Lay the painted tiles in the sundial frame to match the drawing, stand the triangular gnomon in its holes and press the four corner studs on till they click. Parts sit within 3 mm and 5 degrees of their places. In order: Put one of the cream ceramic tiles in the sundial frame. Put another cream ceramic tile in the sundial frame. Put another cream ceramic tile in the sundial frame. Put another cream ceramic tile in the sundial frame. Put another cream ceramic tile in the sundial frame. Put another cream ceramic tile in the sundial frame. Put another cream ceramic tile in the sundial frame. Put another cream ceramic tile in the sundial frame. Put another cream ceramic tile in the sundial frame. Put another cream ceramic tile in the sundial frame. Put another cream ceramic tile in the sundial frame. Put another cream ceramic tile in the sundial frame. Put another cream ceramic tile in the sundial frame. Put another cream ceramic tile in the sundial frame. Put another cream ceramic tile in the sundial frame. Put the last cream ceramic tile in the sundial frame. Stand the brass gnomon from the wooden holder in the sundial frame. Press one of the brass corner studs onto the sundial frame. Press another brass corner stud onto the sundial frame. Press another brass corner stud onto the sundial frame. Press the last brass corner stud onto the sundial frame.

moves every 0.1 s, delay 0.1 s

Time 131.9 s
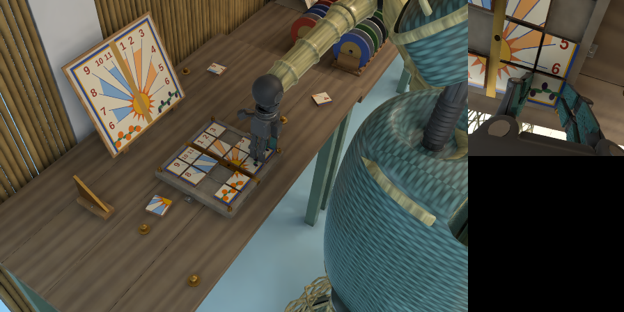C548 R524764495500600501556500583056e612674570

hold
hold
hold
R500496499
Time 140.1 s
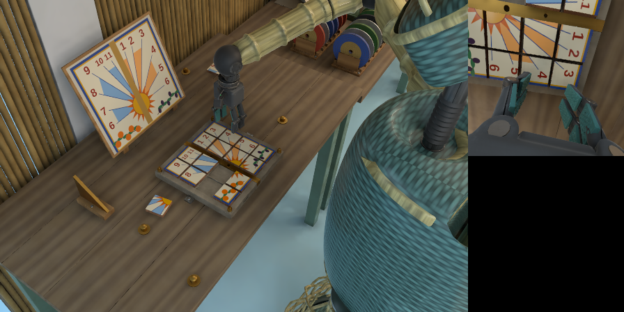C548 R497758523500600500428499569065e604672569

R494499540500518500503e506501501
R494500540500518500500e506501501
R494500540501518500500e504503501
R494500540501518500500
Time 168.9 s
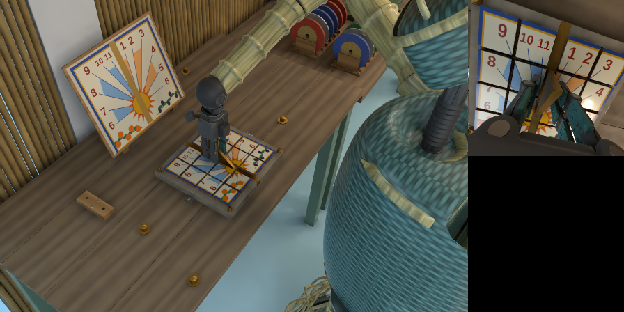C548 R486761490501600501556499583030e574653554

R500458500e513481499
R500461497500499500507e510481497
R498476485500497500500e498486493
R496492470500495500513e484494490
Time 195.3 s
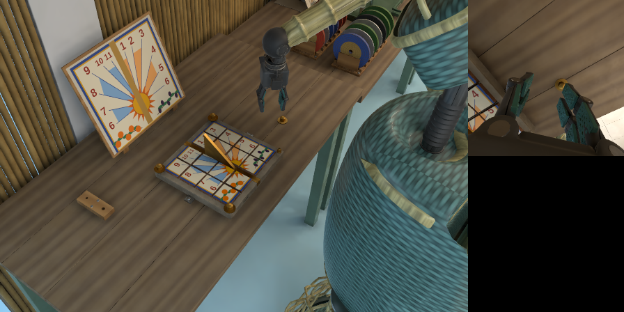C548 R534756538499600501599501512055e638648564

R521520502500503499500
R510517501
R503510500500501499500
hold
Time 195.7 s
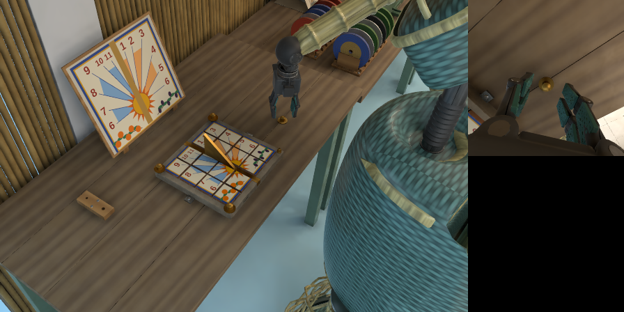C548 R542764539500600500600500508055e647652565

R500500499500500500500
hold
R500500500500500500491
R499503500
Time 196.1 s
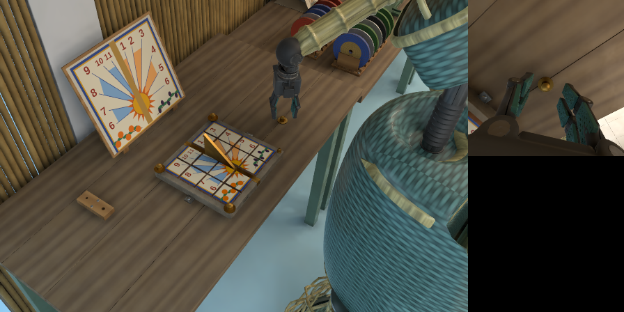C548 R542764539500600500600500508055e646652565

R499507500500500500485e498506502
R499513500e497509503
R500517500500500500485
R500513499
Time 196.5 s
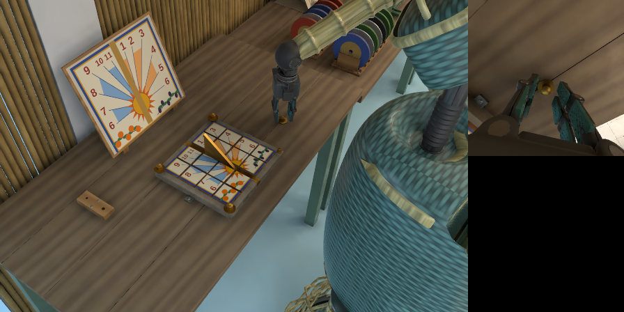C548 R542768539500600500600500508032e645654566

R500505499
hold
hold
R499500500500500500478
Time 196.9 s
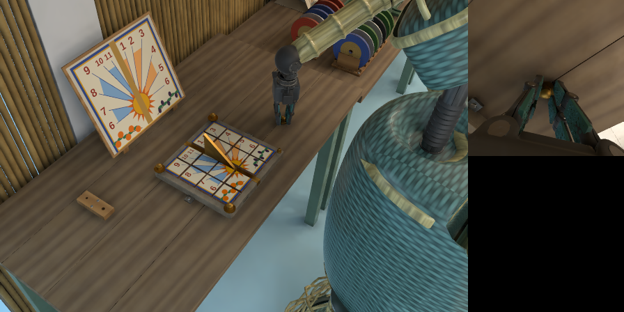C548 R542771539500600500600500508022e644655566

hold
hold
R500500499
hold
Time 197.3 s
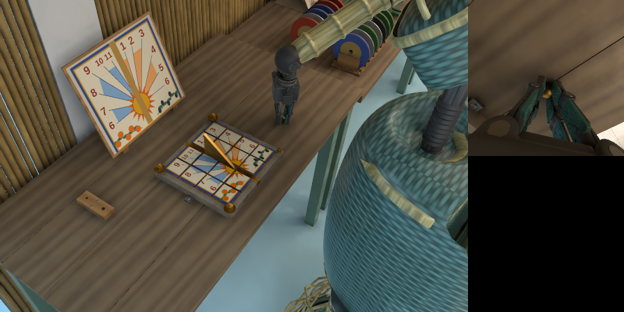C548 R542771539500600500600500508013e644655566

hold
R500494500
R500487499
R499476495500501500500
R498469488500502500500e507488496
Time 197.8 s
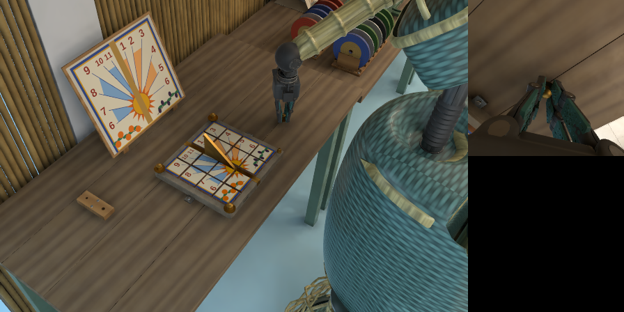C548 R542767539500600500600500507013e645654566

R496468474500505500500e498485495
R494473460500508500500e487482495
R492483451500510500500e476482496
R492492447500511499500e466483497
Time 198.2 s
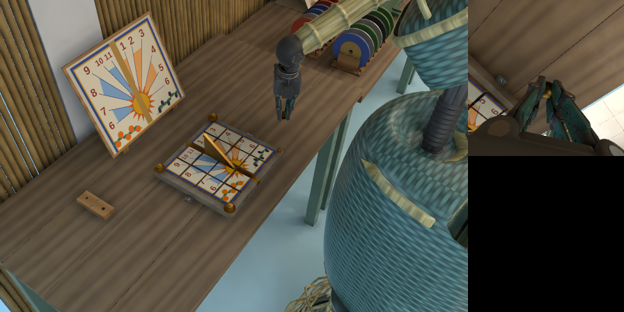C548 R540755526499600501600501498013e644647563

R492498447499511500500e463486497
R492502449499510500500e460489497
R494506457499508500500e462493497
R495509468499506500500e469498498
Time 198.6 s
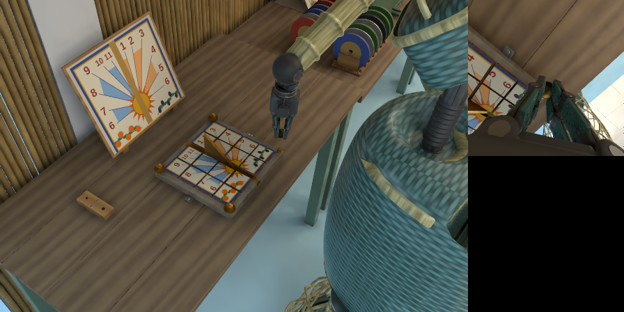C548 R537754503500600501598500482013e627640562

R498511483499504500500
R500510494
R500506499
hold
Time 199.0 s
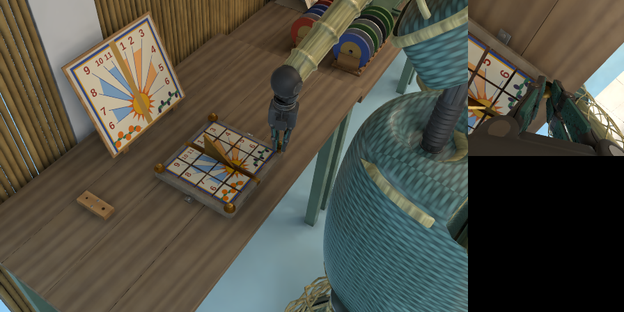C548 R537759497500600500597500478013e618640561

hold
R500500500
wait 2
R500503500
R500506501
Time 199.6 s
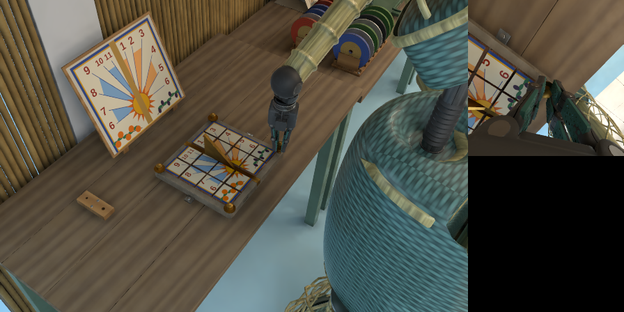C548 R536759497500600500597500478013e618640561

R499507501
R499505500
R500506499
R500509500501500501500
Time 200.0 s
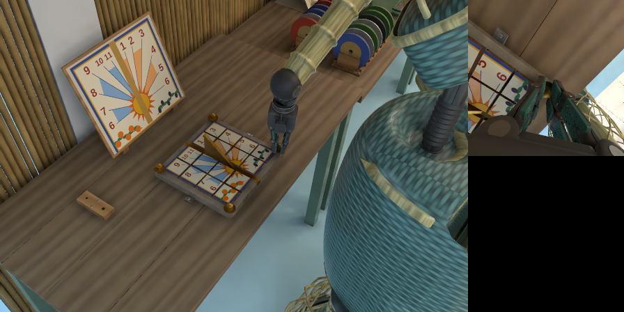C548 R536762497500600500597500478013e616642562

R500511500e496508503
R500512500e496510503
hold
hold
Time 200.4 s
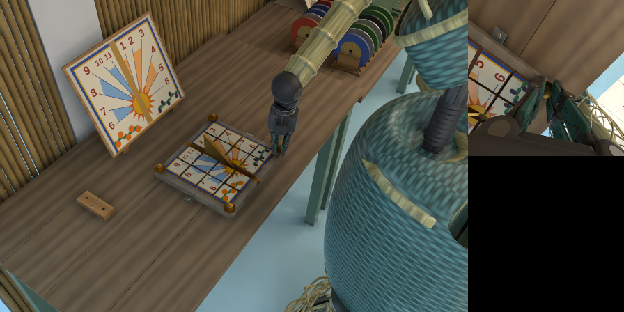C548 R536763497499600502597501478013e615643562

R500505500
R500498500
R500497500
hold
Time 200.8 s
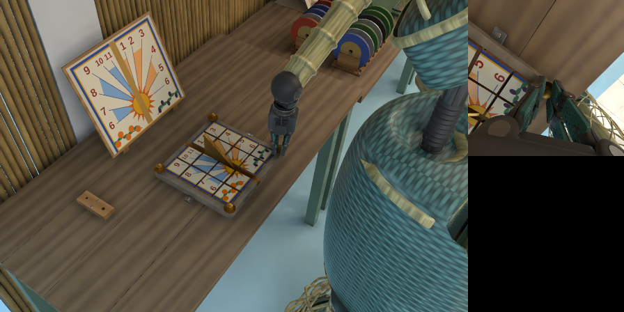C548 R536763497500600501597501478013e616643562

hold
R499498500500500500510
R499500500500500500522
hold
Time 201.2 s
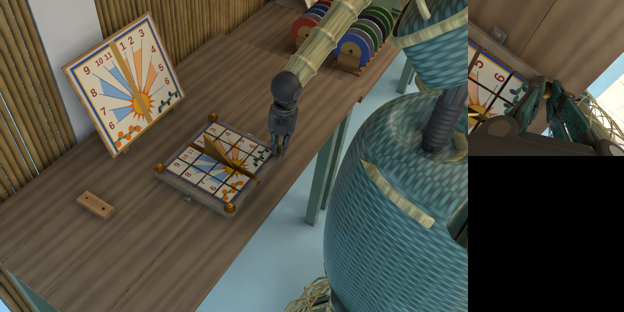C548 R536763497500600501597500478013e616643562

hold
hold
R500498499
R500487499
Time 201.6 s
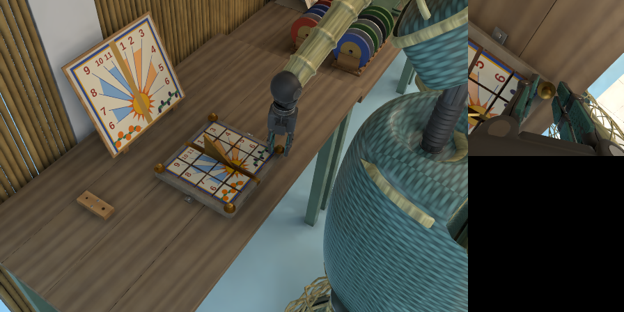C548 R536763497500600501597501478035e615643562

R500476500500500500540e513489497
R500469500500500500540e517487496
R501466500500500500540e517485494
R500460499500500499540e519482493
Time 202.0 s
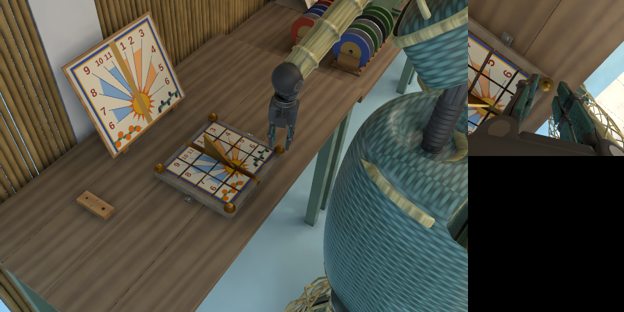C548 R536754497499600501597501478035e620638561

R501455499500500499540e522481491
R501454499499500500540e522481489
R501458499499500500533e519484491
R501468499e513489493
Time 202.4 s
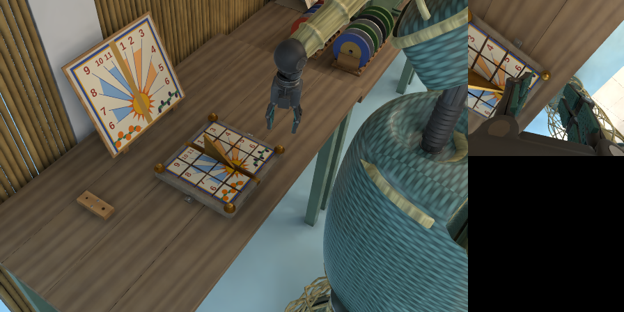C548 R537735497499600500597501478071e630630557

R500479499500500499500e508493496
R500489500
R500497500
hold
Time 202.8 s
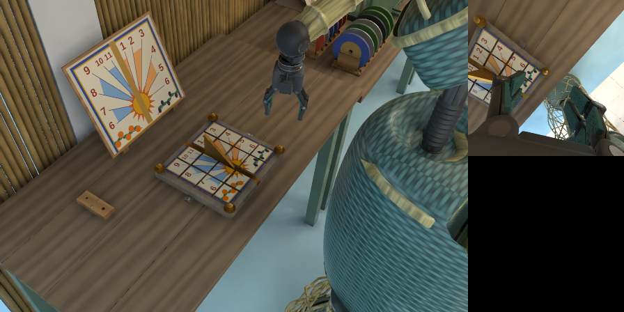C548 R537725497500600500598500478080e635626555

hold
hold
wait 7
R499500499
hold
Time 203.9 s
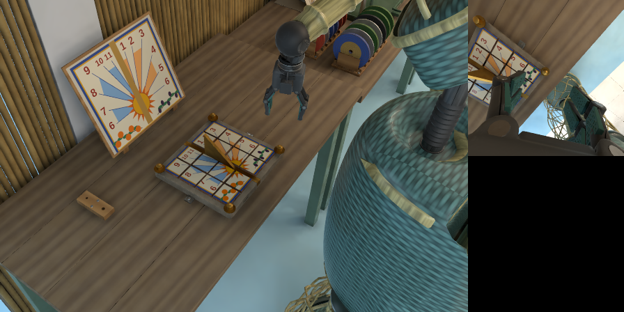C548 R537725497500600500597500478080e635626555

hold
hold
hold
hold
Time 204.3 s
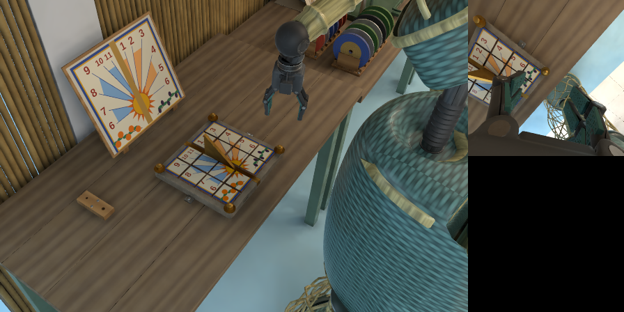C548 R537725497500600500597500478080e634626555

hold
hold
hold
hold
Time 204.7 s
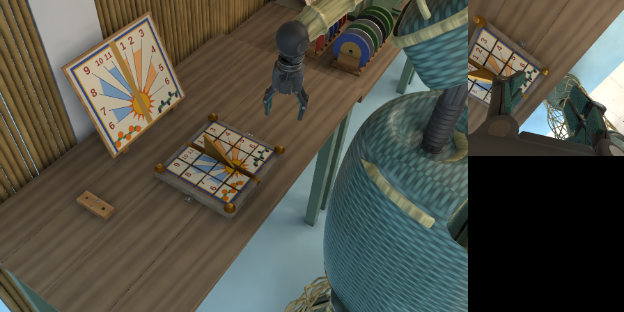C548 R537725497500600500597500478080e634626555

done
